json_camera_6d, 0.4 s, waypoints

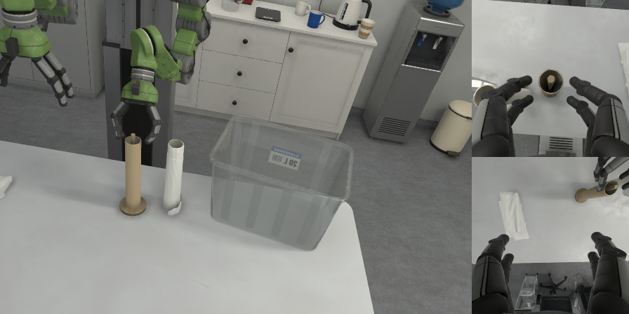R -445 -145 887, -15 78 60, 98 17 3, 126, tips 18 -74 147, 18 74 147, -18 74 147, -18 -74 147. L -273 -56 1097, -15 99 8, -99 -14 -6, 59, tips 18 38 146, 18 -37 147, -18 -37 147, -18 37 147. Camera 908, 15 -78 -60
{"right": {"position": [-0.445, -0.145, 0.887], "rotation": [0.083, -0.598, 0.797, 0.985, 0.172, 0.026], "gripper": 0.126, "thumb": [0.018, -0.074, 0.147], "index": [0.018, 0.074, 0.147], "middle": [-0.018, 0.074, 0.147], "ring": [-0.018, -0.074, 0.147]}, "left": {"position": [-0.273, -0.056, 1.097], "rotation": [0.050, 0.092, -0.994, -0.988, -0.143, -0.063], "gripper": 0.059, "thumb": [0.018, 0.038, 0.146], "index": [0.018, -0.037, 0.147], "middle": [-0.018, -0.037, 0.147], "ring": [-0.018, 0.037, 0.147]}}

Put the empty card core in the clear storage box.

{"right": {"position": [-0.445, -0.145, 0.887], "rotation": [0.083, -0.597, 0.798, 0.985, 0.171, 0.026], "gripper": 0.126, "thumb": [0.018, -0.074, 0.147], "index": [0.018, 0.074, 0.147], "middle": [-0.018, 0.074, 0.147], "ring": [-0.018, -0.074, 0.147]}, "left": {"position": [-0.282, -0.011, 1.133], "rotation": [0.051, 0.090, -0.995, -0.987, -0.144, -0.063], "gripper": 0.060, "thumb": [0.018, 0.037, 0.146], "index": [0.018, -0.038, 0.147], "middle": [-0.018, -0.038, 0.147], "ring": [-0.018, 0.038, 0.147]}}
